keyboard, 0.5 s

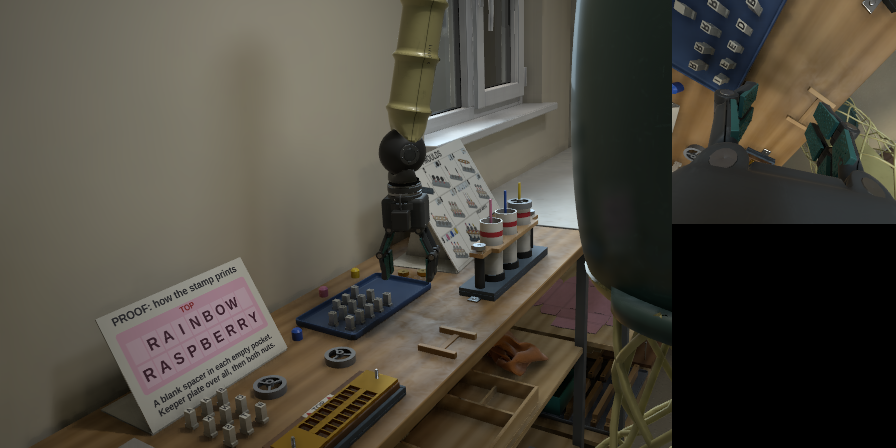R 106 424 1131, 0 100 0, 94 0 -33, 73. Camera 558, -2 27 96, 100 8 0

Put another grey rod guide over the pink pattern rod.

> a90 f29 s70 q1
